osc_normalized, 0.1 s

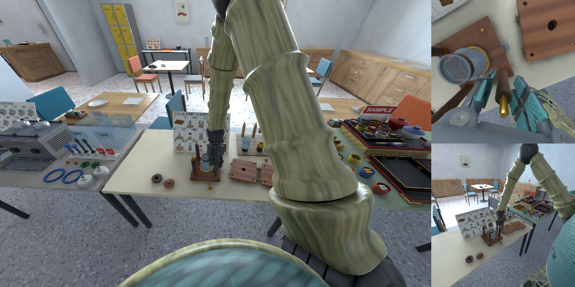R 617 -288 135, -1 -1 -100, -95 -30 1, 38. Base. Head -27 41. Camera 126 -39 772, 67 -34 -65, -45 -89 0

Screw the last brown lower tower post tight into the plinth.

[-0.002, 0.000, 0.030, 0.000, 0.000, 0.006, 0.33, 0.000, 0.000, 0.000, 0.000, 0.000]
